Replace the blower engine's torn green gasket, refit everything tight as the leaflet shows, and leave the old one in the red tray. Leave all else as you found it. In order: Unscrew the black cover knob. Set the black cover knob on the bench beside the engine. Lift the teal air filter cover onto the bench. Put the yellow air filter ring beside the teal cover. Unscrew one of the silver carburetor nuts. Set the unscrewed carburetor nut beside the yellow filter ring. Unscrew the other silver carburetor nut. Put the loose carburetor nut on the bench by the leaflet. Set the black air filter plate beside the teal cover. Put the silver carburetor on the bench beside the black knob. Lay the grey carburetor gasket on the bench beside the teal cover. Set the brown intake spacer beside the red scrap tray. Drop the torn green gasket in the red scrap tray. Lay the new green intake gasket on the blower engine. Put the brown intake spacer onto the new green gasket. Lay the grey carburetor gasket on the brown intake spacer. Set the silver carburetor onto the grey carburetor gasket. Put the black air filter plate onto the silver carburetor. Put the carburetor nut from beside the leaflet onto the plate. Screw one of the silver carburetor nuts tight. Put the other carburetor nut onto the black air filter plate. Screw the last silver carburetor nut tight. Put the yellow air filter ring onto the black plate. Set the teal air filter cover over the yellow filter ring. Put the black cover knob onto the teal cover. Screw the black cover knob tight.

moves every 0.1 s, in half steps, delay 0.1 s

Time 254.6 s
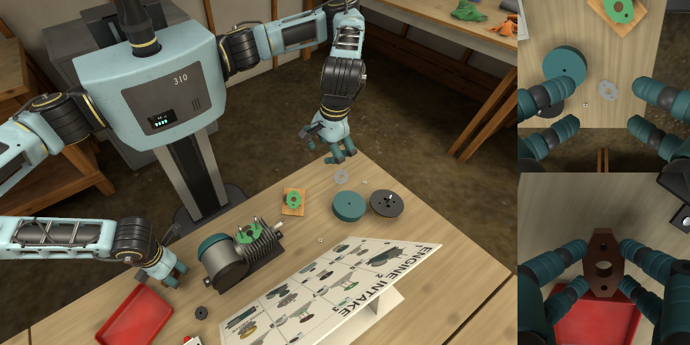C552 R432671300499600500589500454024t519480630i519520630m481521630r481479630e362584298 L535626360499600500446500584040t518528612i519472612m481472612r481528612e550577435

R499538503
R499522503
hold
R498502501500500500500
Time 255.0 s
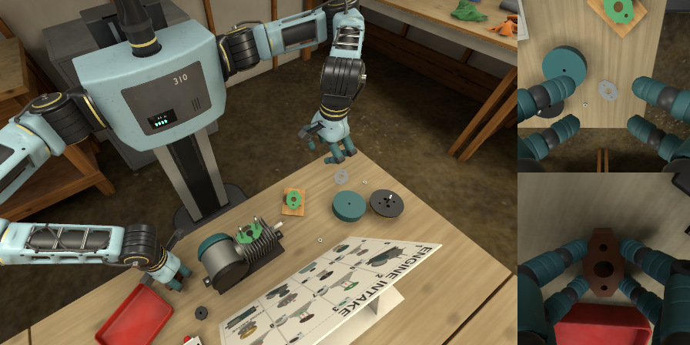C552 R432676300500600500589500454024t519480630i519520630m481521630r481479630e363586298 L535626360499600500446500584040t518528612i519472612m481472612r481528612e550577435

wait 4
R501500502
hold
hold
R501500502
hold
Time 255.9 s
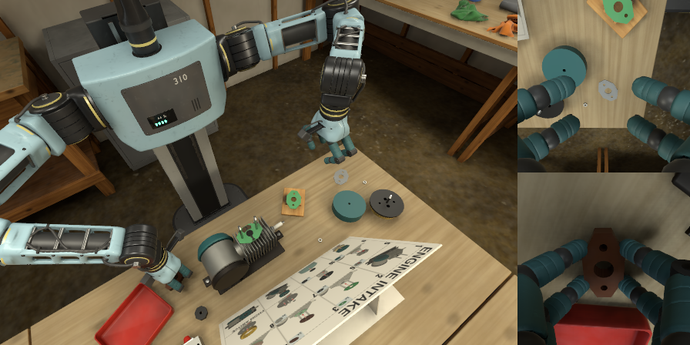C552 R432676300500600500589500455024t519480630i519520630m481520630r481479630e364586298 L535626360499600500446500584040t518528612i519472612m481472612r481528612e550577435

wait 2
Rt500506498i500488496m500488496r500512496
Rt500501500i500501500m500501500r500501500
Rt500498500i500502500m500502500r500498500
Rt500496500i500504500m500504500r500496500
Rt500492500i500507500m500507500r500493500
Rt500492500i500508500m500508500r500492500
Rt500495501m500505501r500495501
